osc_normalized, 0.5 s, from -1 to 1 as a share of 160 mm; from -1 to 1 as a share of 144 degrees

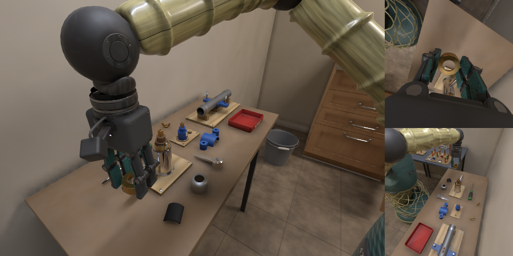R 587 154 935, 1 -1 -100, 98 19 1, 45. Camera 351 297 1199, 49 -70 -52, -82 -58 0

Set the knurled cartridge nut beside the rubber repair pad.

[-0.072, 0.143, -0.684, 0.001, 0.000, -0.106, 0.37]
